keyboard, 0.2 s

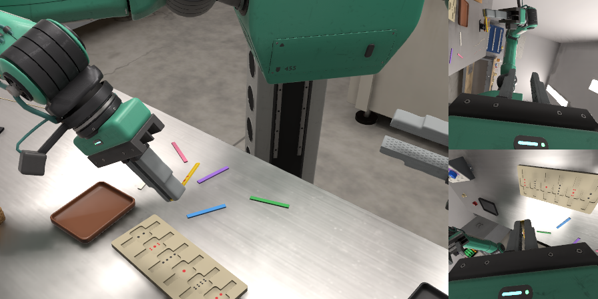R -69 414 466, 62 78 -13, -63 59 50, 6. L 182 305 429, -89 -14 43, 8 -99 -15, 28. Camera 556, 0 60 80, 100 0 0

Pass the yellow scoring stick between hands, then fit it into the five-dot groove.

R> a17 f24 w5 i3 e2 j7 x6
